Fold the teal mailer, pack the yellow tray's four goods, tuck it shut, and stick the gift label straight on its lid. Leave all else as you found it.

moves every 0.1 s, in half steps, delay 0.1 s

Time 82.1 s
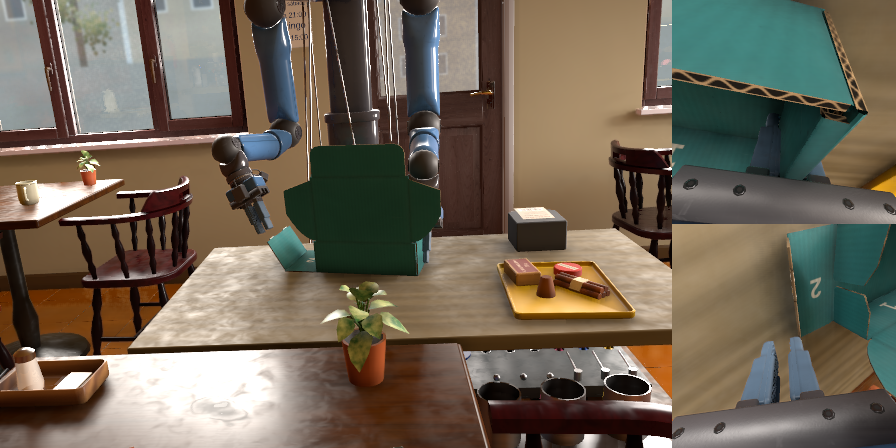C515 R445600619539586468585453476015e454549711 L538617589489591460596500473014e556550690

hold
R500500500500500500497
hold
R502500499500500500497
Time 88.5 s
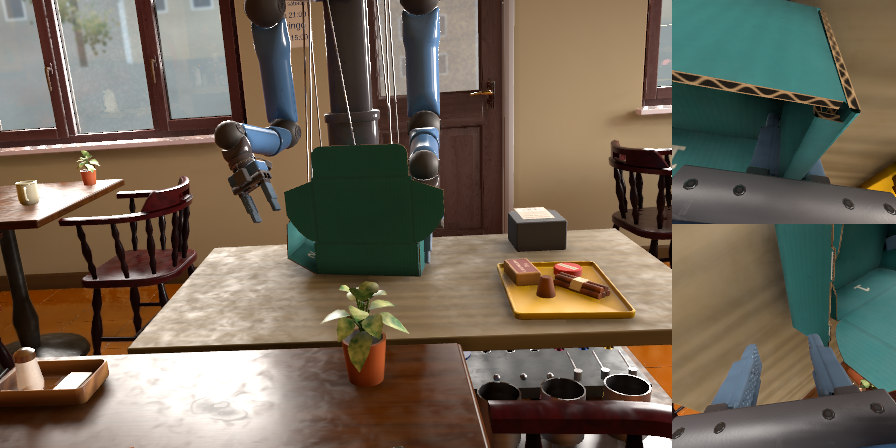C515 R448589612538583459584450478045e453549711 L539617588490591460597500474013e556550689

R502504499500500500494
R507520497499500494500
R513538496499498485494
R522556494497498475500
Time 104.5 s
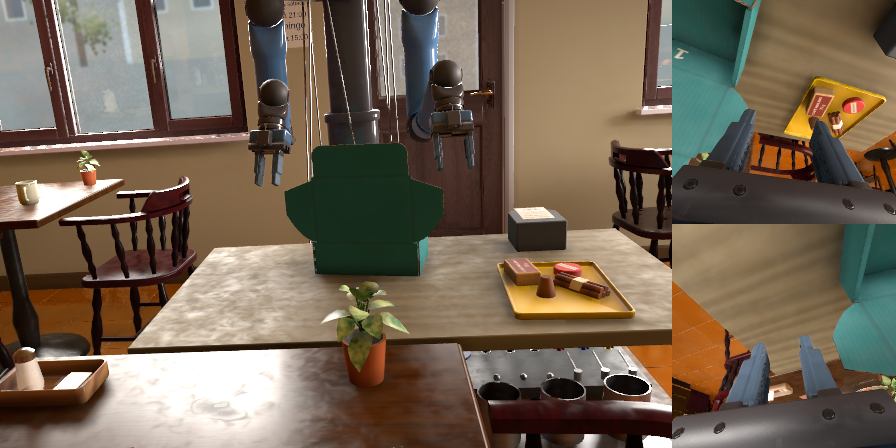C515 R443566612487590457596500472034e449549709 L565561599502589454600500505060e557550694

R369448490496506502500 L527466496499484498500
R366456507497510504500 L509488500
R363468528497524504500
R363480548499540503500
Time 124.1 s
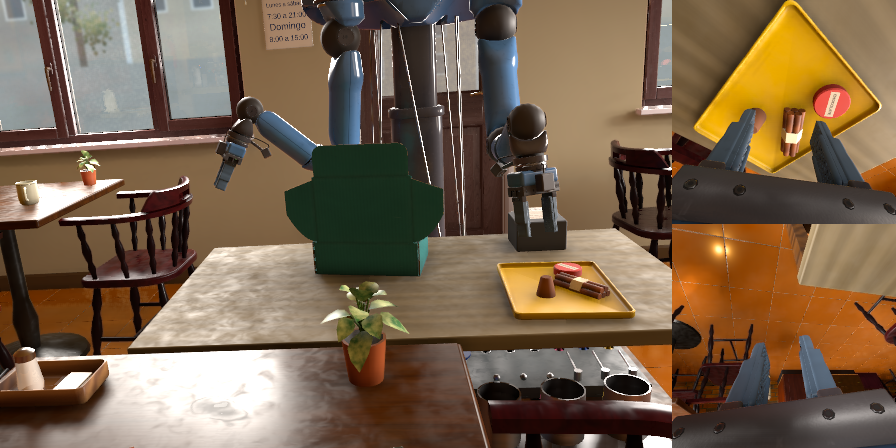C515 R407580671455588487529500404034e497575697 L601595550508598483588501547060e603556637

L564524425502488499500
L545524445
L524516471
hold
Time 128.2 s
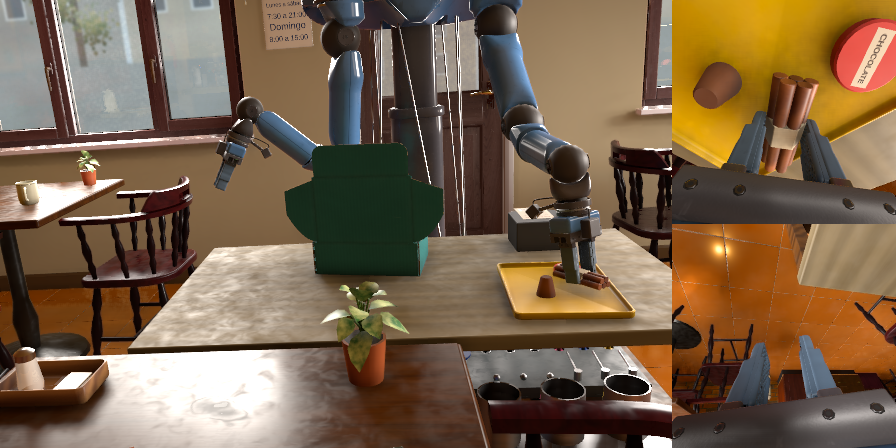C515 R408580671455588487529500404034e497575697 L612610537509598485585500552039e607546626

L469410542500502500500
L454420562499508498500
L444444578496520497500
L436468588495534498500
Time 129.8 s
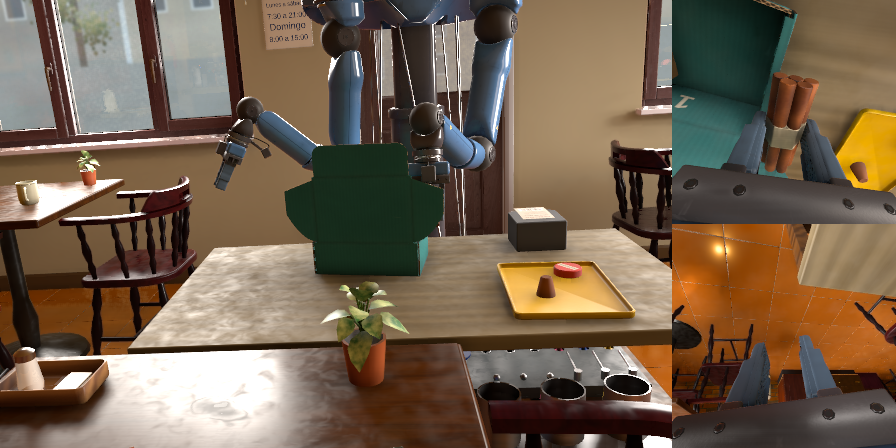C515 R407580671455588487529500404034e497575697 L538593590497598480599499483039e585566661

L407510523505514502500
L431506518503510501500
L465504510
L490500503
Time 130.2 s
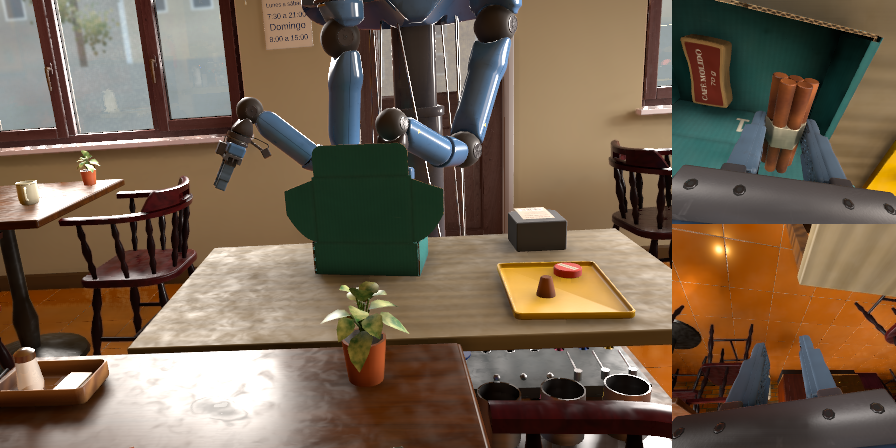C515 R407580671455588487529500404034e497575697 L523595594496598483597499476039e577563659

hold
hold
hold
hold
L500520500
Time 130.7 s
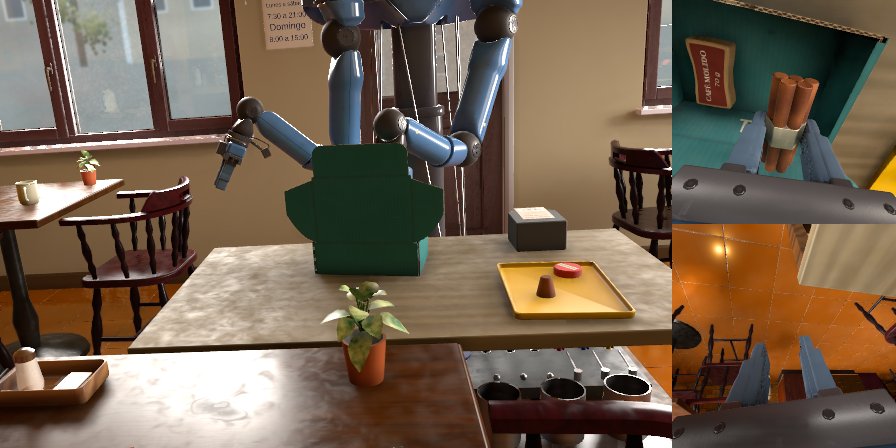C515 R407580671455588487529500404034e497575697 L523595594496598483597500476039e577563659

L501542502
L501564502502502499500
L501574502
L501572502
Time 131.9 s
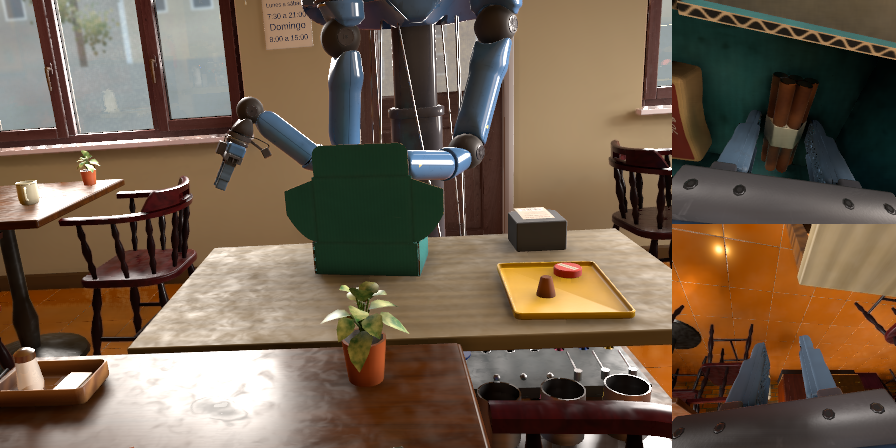C515 R407580671455588487529500404034e497575697 L523619595496599483597500475049e580565663

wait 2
L500472500
L500440500
L502408499
L510394497500498500511
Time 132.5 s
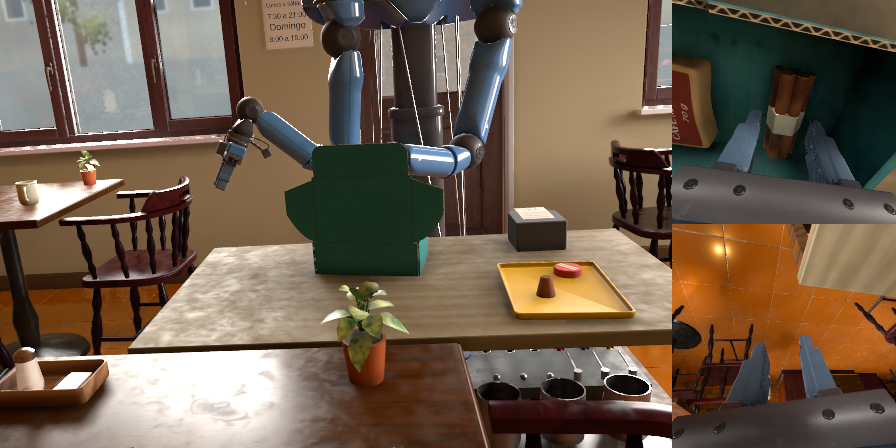C515 R407580671455588487529500404034e497575697 L523610595495598483597500475049e579565662

L548418488496498502500
L588454480494496501500
L610480476492494502500
L617490471491494504500
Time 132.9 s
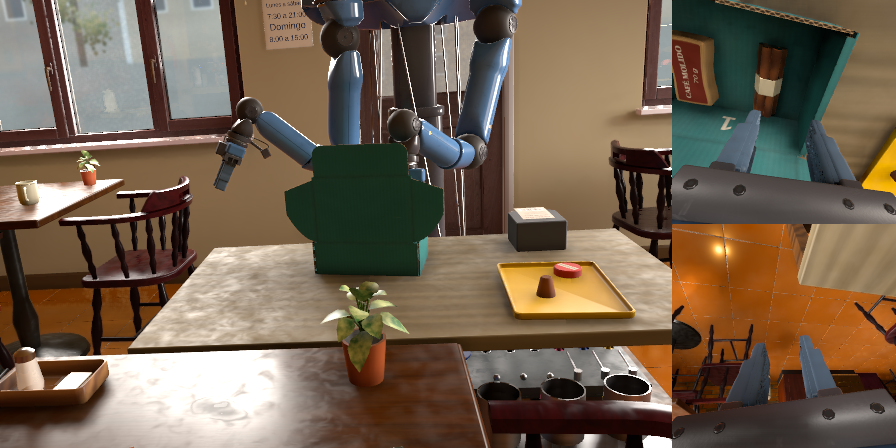C515 R407580671455588487529500404034e496575697 L536594591495598479597501478060e586567663

L617496466491494504500
L613496459492494502500
L606498447494494501500
L597500434497492499500
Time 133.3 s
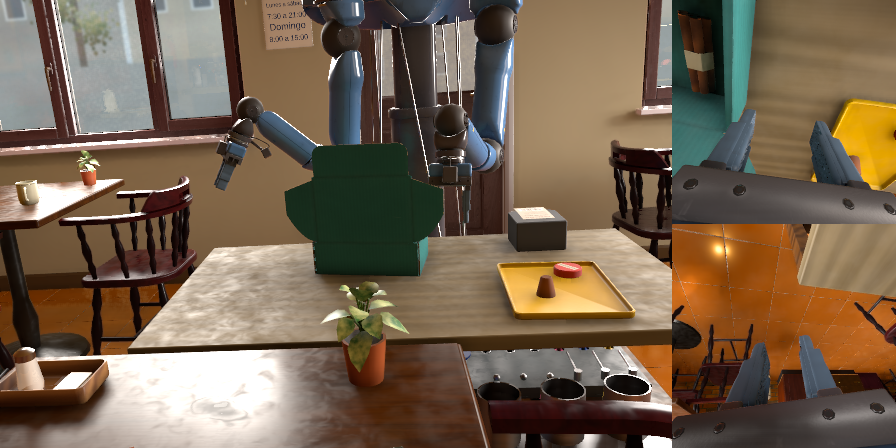C515 R408580671455588487529500404034e497575697 L562593583493596473598503482060e597570665

L585502417505490497500
L572502405509490496500
L562502399509490496500
L556504395509490496500
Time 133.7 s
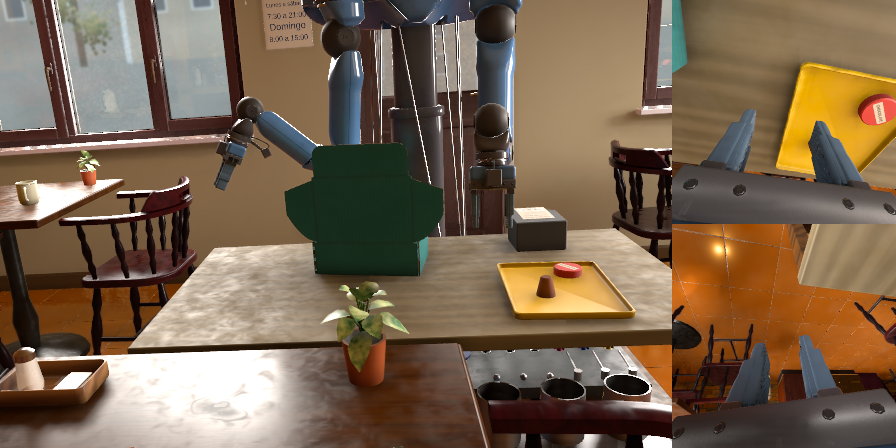C515 R408580671455588487529500404034e496575697 L580594564496597477599502489060e599563648

L553508393509492496500
L548510397507494497500
L539512415
L530514437
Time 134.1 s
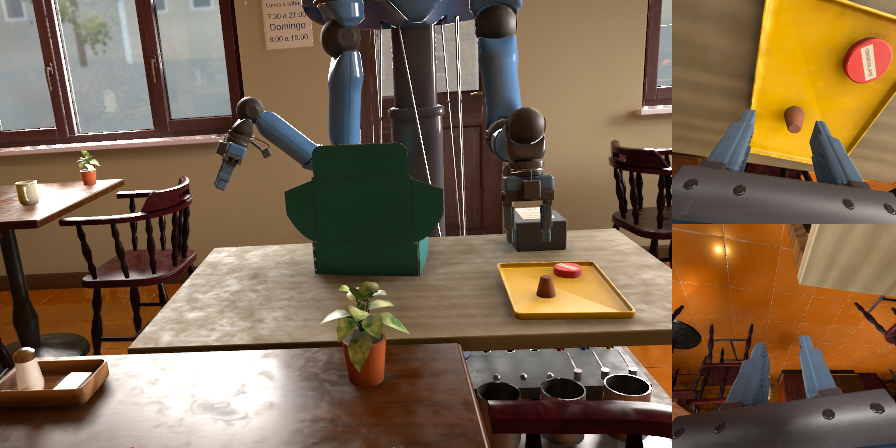C515 R407580671455588487529500404034e497575697 L591596542499599483600500494060e601548628

L515508466
hold
hold
hold
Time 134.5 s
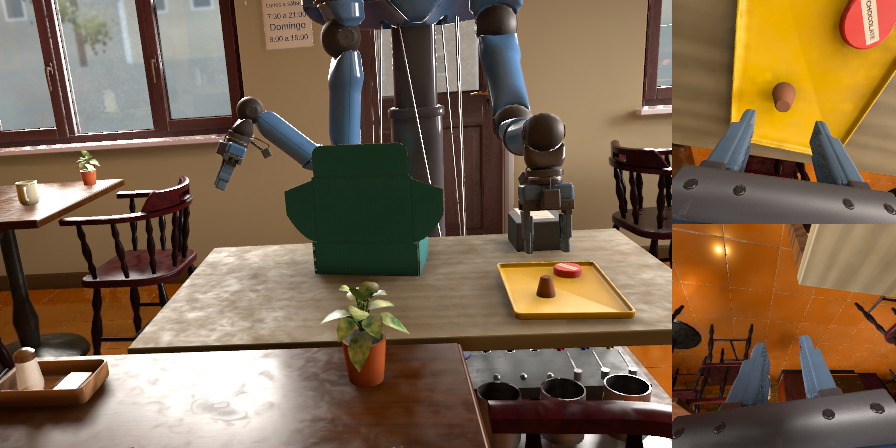C515 R408580671455588487529500404034e497575697 L594597535499599483600500494060e602545625

hold
L497502499
hold
hold
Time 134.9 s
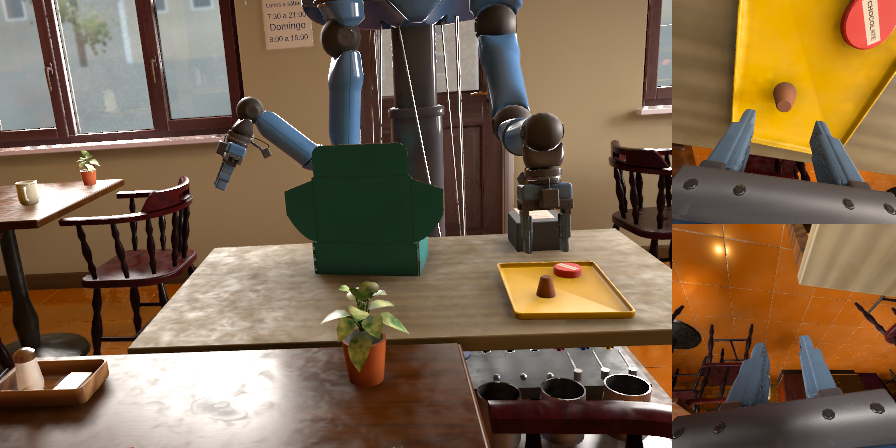C515 R408580671455588487529500404034e497575697 L594598535499599483600500494060e602545625

hold
L499518498
L500542496
L500562496
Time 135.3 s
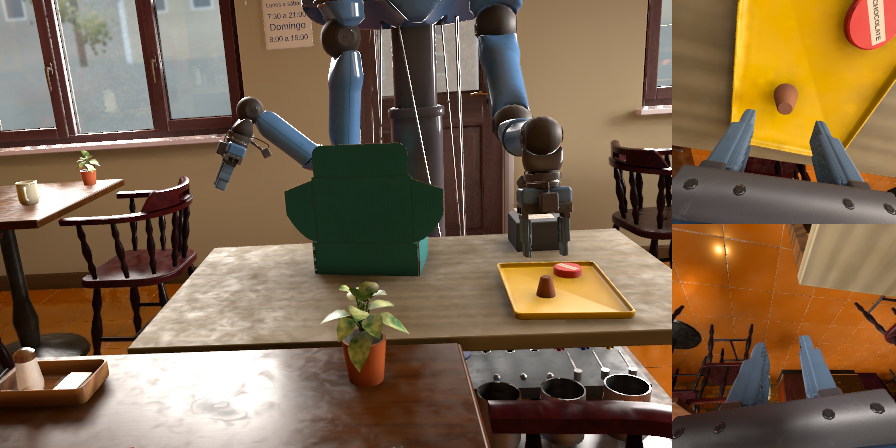C515 R407580671455588487529500404034e497575697 L594602535499599483600500494060e602544625

L502572495500498500500
L500562496
L501542497
L499520498
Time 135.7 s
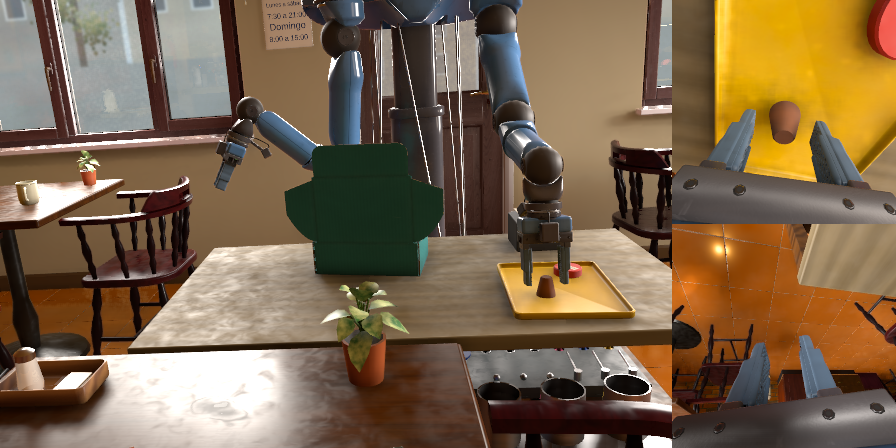C515 R407580671455588487529500404034e497575697 L594615534499599483600500495060e602541622

hold
hold
L500498500500500500497
hold
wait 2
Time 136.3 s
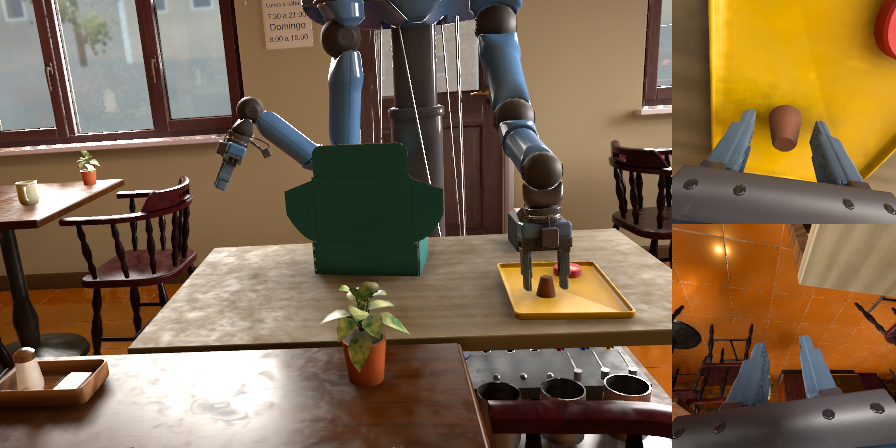C515 R407580671455588487529500404034e497575697 L594616534499599483600500495060e601541621

L500500500500500500497
hold
L500498500498500501497
hold
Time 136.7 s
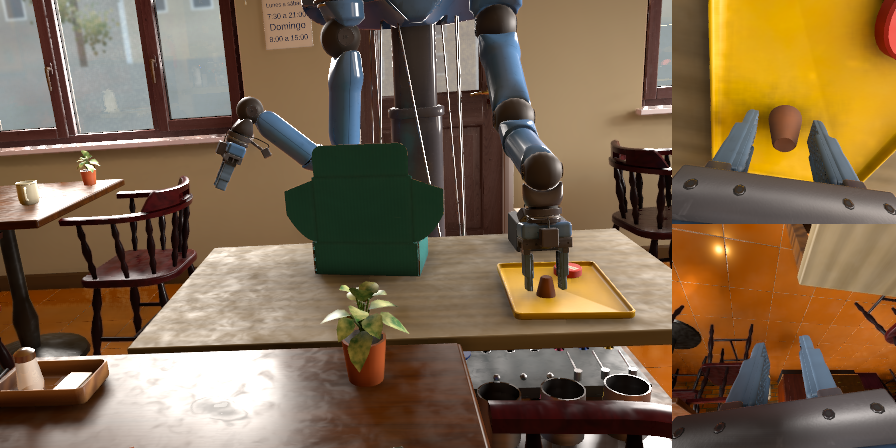C515 R407580671455588487529500404034e497575697 L593616534499599483600500495051e602541622

L501500502500500500497
hold
L500500500500500500497
hold
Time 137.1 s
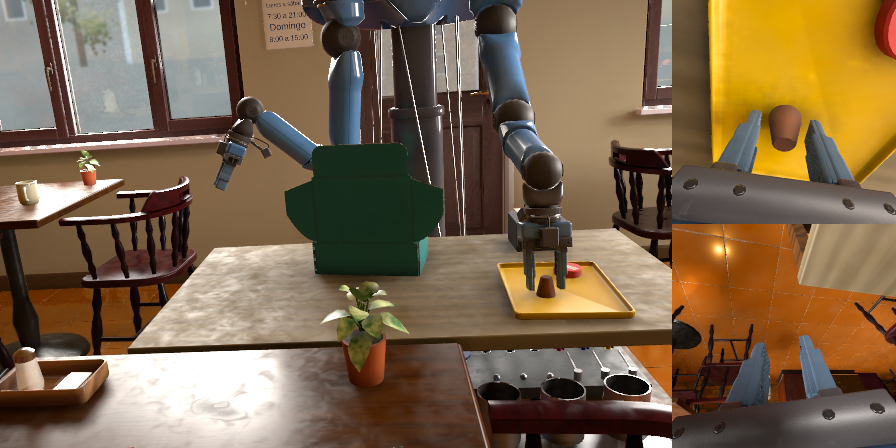C515 R407580671455588487529500404034e497575697 L594616534499598482600500495045e602541622

L500500500500500500497
hold
L501498502500500500497
hold
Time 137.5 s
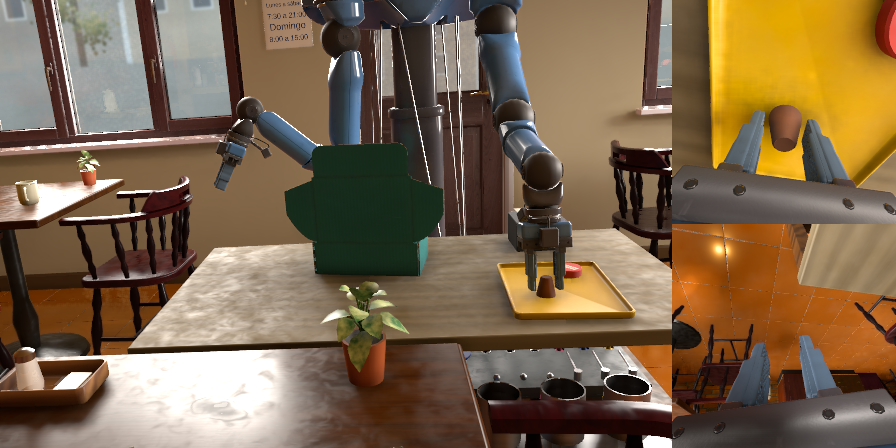C515 R407580671455588487529500404034e497575697 L594616534499598482600500495039e602541622

L500500500500500500497
hold
L500500500500500500497
hold
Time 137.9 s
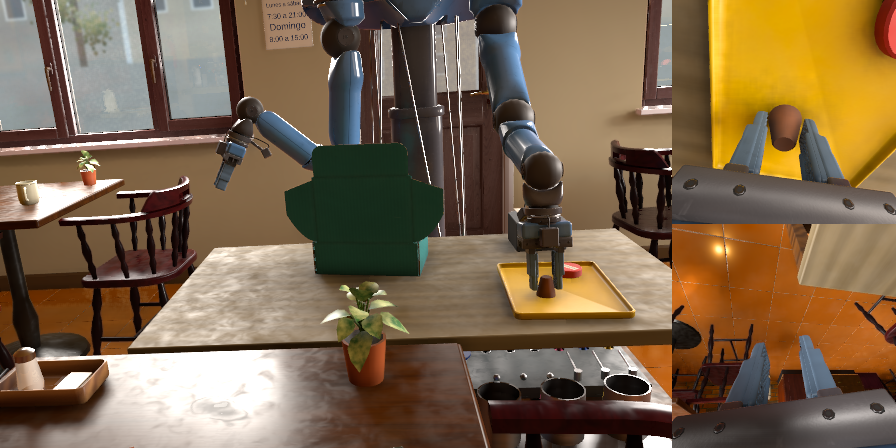C515 R407580671455588487529500404034e497575697 L594616534499598482600500495033e602541622

L500500500500500500497
hold
L500498500500500500497
hold
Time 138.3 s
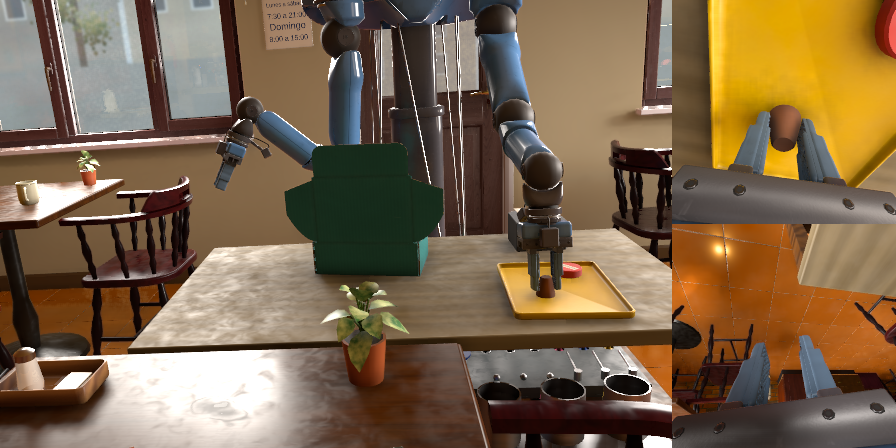C515 R407580671455588487529500404034e497575697 L594616534499598482600500495031e602541622

hold
L501500502
hold
L500496500
L500480500
L498458501
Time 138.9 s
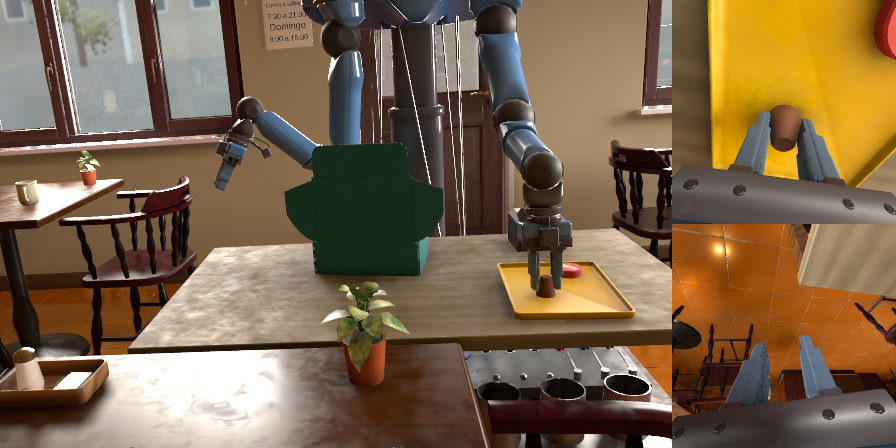C515 R407580671455588487529500404034e497575697 L594615534499598483600500495031e602542622

L494434512
L489418528500502500500
L480422552500506500500
L473434568497512499500
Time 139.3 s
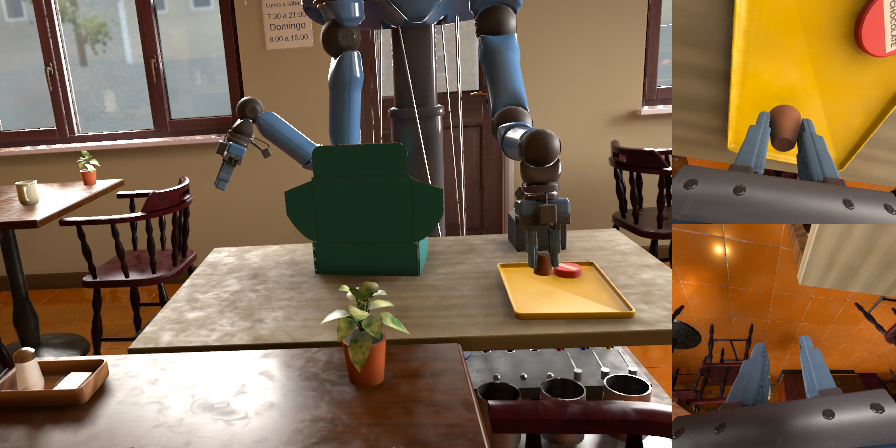C515 R407580671455588487529500404034e497575697 L592600538499598482600500494031e601549630

L465456575493530499500
L461476576490548498500
L458488580488556497500
L456492583486558498500
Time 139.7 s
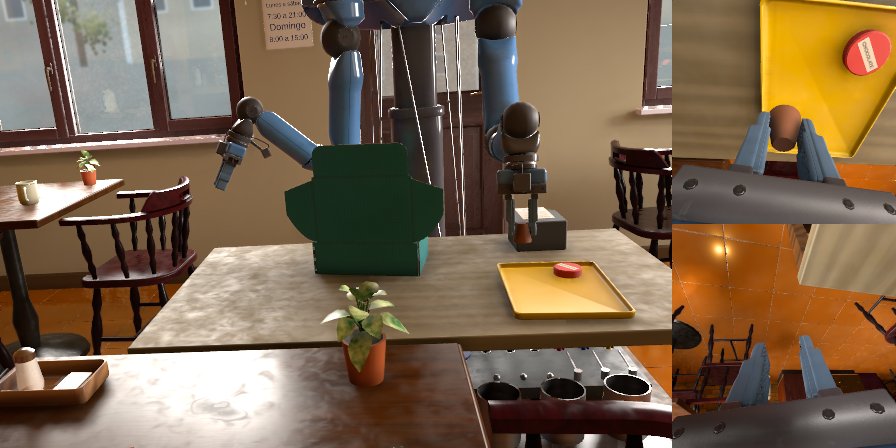C515 R407580671455588487529500404034e496575697 L584592554495597476595497468031e600561645

L451494583486558498500
L447496579488558497500
L439498571488558497500
L432500566490556498500
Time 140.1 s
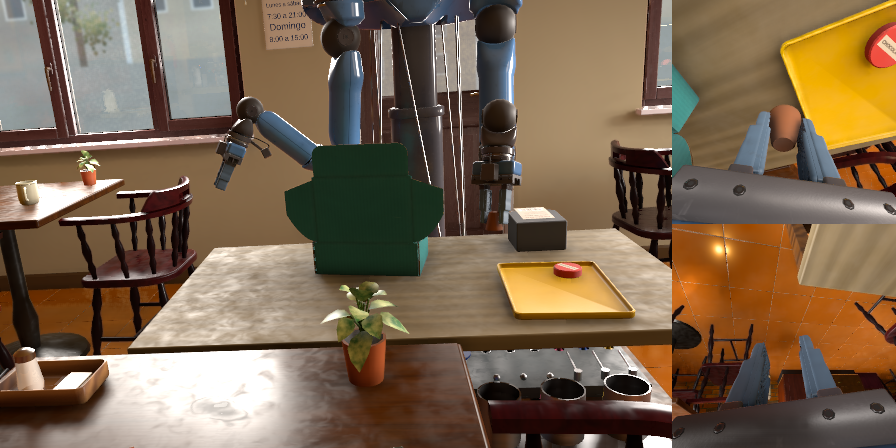C515 R408580671455588487529500404034e497575697 L573590572485594470572490431031e600569661

L418502564498554496500
L403504562505552493500
L396508552509550491500
L391510541510548493500
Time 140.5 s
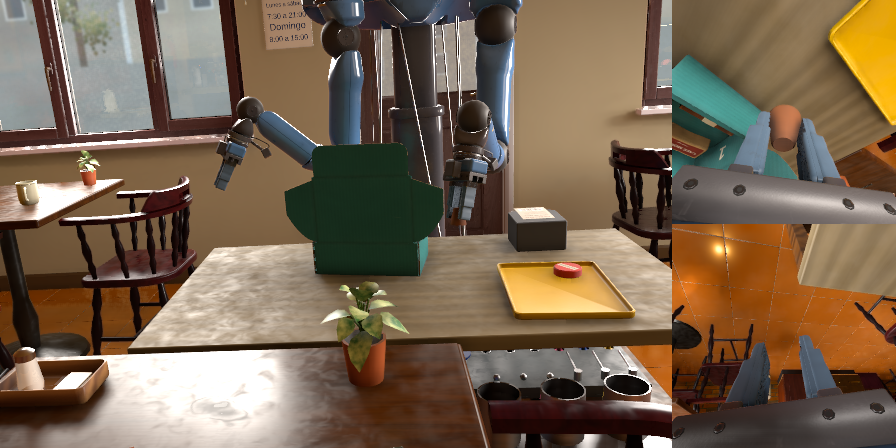C515 R408580671455588487529500404034e497575697 L554591586478595478538487408031e595569664

L388508536510546493500
L390508535510546493500
L390508535510546493500
L394508533508544494500
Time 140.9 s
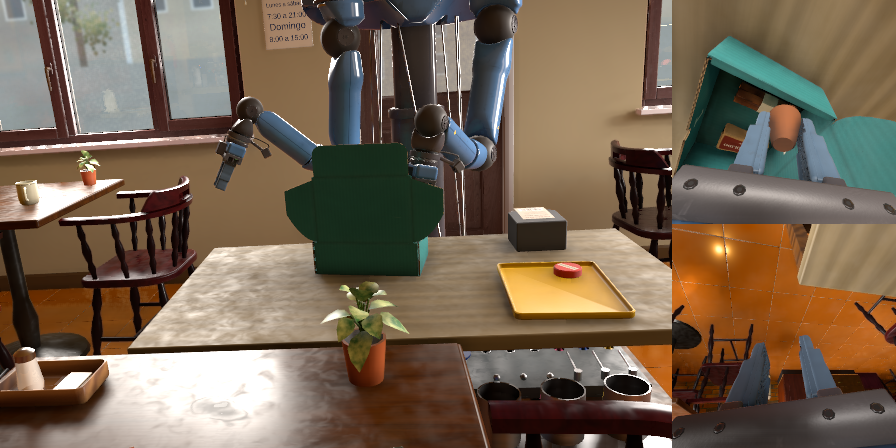C515 R407580671455588487529500404034e497575697 L529593594478597493502493400031e583564658

L411506527506538495500
L436504520505528496500
L468502511504514498500
L491500504
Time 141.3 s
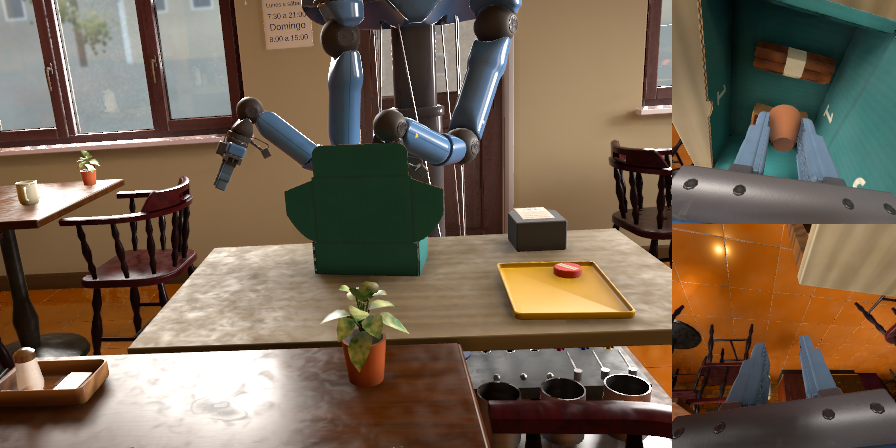C515 R407580671455588487529500404034e497575697 L512595599482598503476499403031e574559654

hold
hold
hold
hold
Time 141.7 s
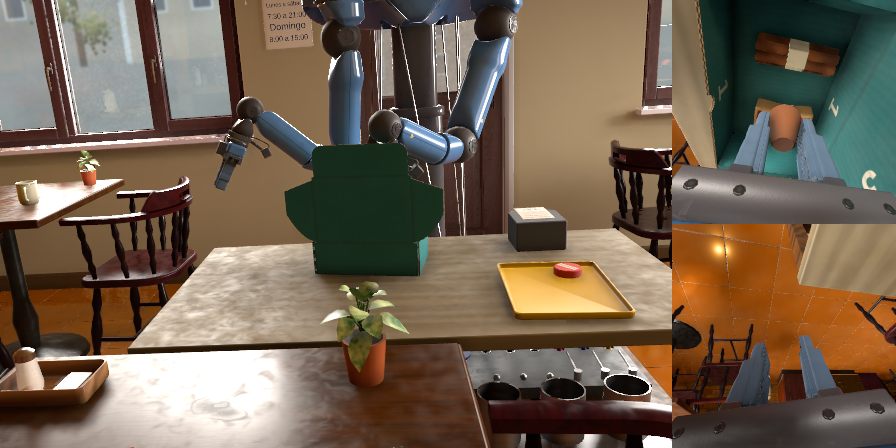C515 R408580671455588487529500404034e497575697 L511595600482598503476499403031e574559654

L502498499
hold
hold
hold
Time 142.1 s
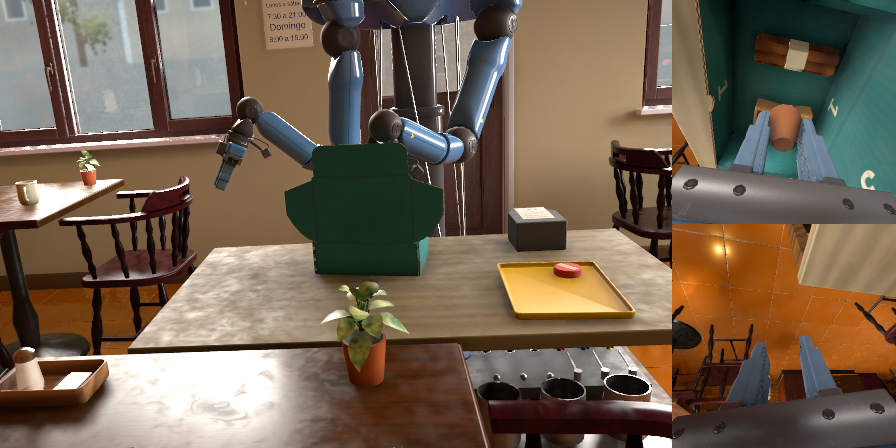C515 R407580671455588487529500404034e497575697 L512595599482598503476499403031e574559654

L501518502
L501540502
L499560503502502499500
L498568501
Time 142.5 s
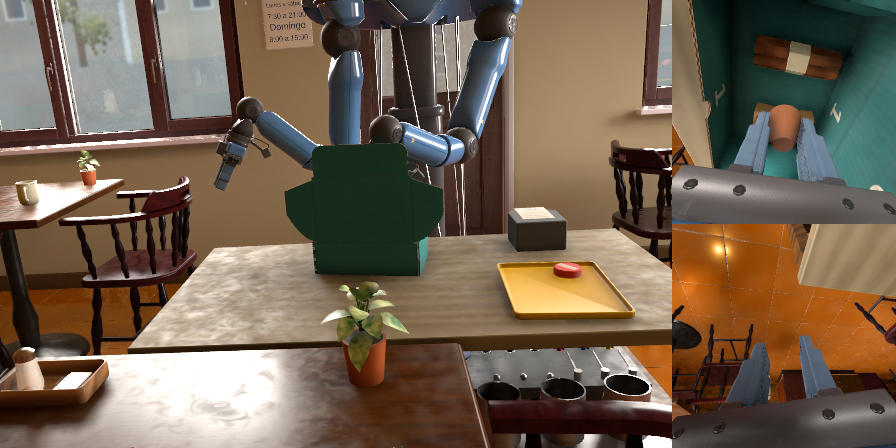C515 R407580671455588487529500404034e497575697 L512601600482598503476499403031e575560655

L500564500
L503550501
L501534502
L500522500499500498510
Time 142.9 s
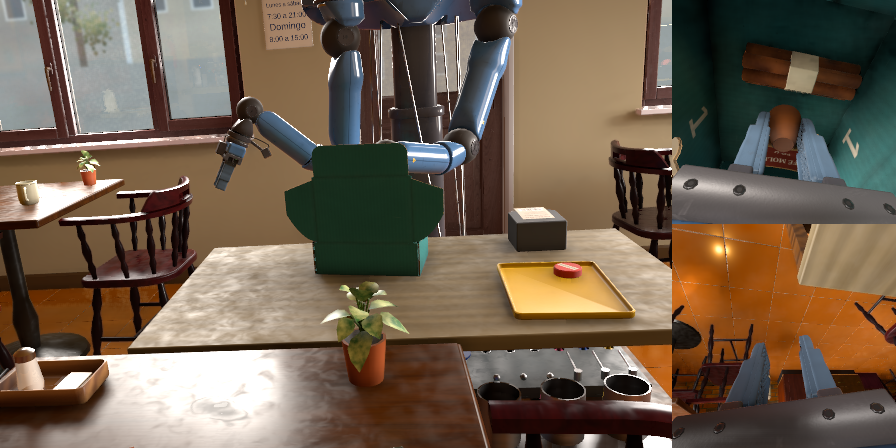C515 R407580671455588487529500404034e497575697 L512614600483598505475500403031e576561656

L500512500
hold
hold
hold
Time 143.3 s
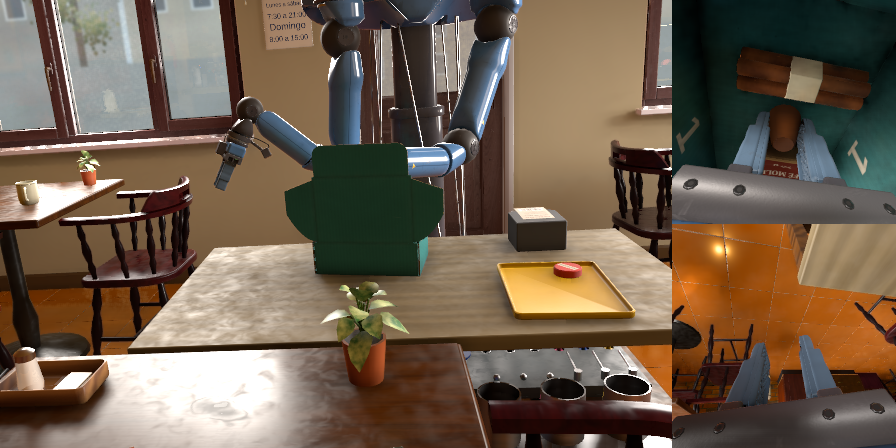C515 R407580671455588487529500404034e497575697 L512616600483599504475500403041e575561656

hold
hold
hold
L500470500
L502436499501500502537
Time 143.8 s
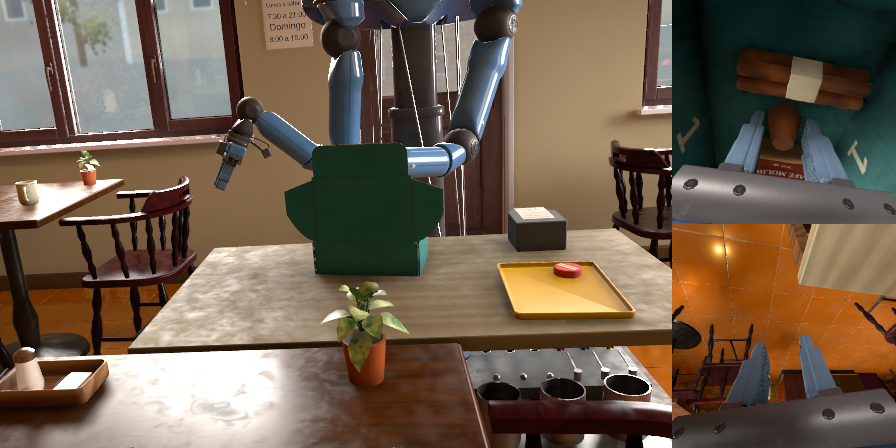C515 R407580671455588487529500404034e497575697 L512614600483599504475500403041e575561656

L507408497499498503500
L522400494497492504500
L561430484495474504500
L600470472494458505500
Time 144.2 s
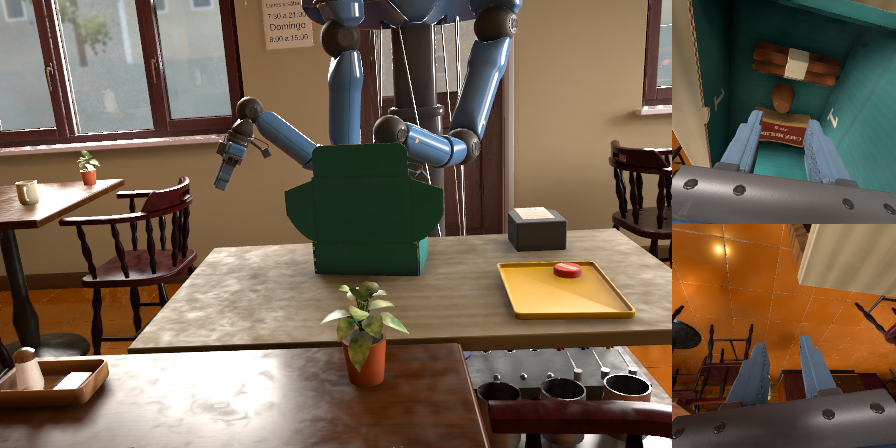C515 R407580671455588487529500404034e497575697 L518595598480598500485497401060e578562656

L620492467495452507500
L623496465495450507500
L621496466492450506500
L621498466492450506500
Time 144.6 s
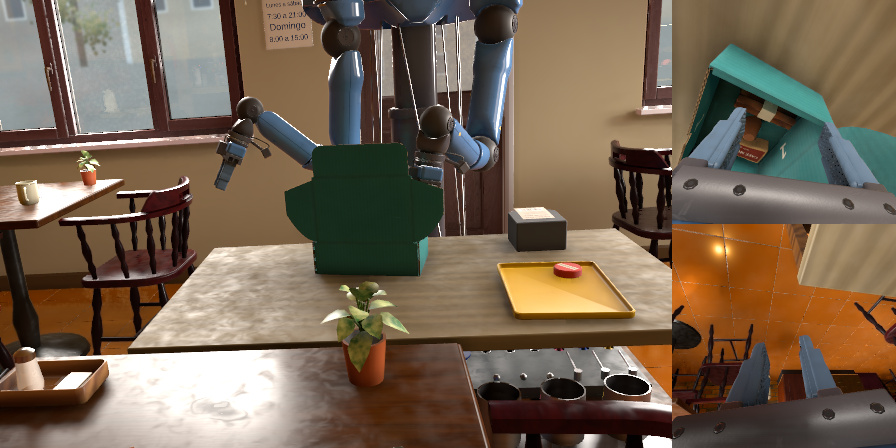C515 R408580671455588487529500404034e497575697 L545593590477596487522492403078e593569663

L621498462494450505500
L616498460494448505500
L599500466498446505500
L577500472504444503500
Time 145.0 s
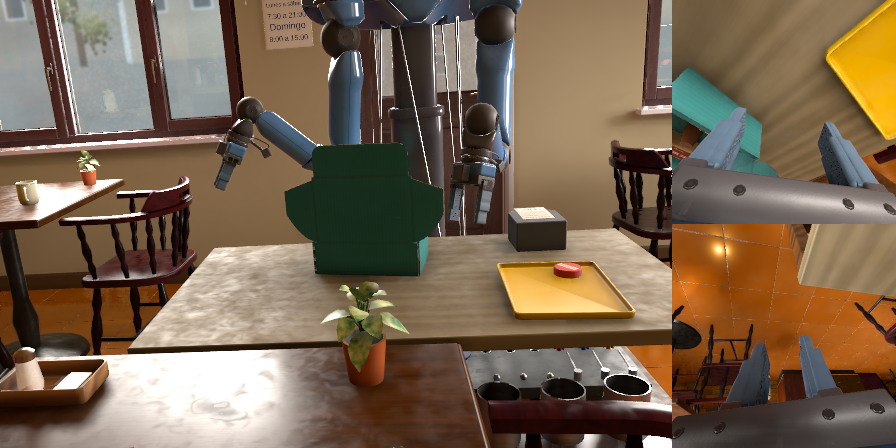C515 R408580671455588487529500404034e496575697 L569593583480595475559491420078e601571667

L565500473505442502500
L560502473505442502500
L559502474508442503500
L558502472508442503500
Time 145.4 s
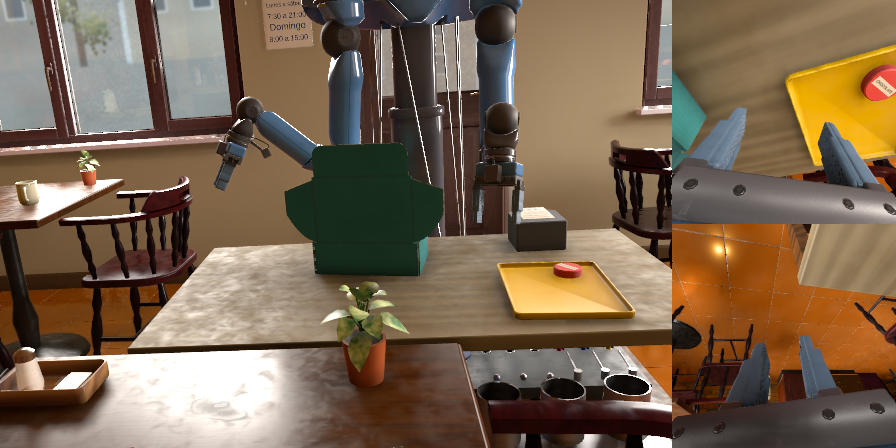C515 R407580671455588487529500404034e496575697 L583593577490596473588496453078e603570664

L558502472506442504500
L554502474506442504500
L552502475508442503500
L550506476508446503500
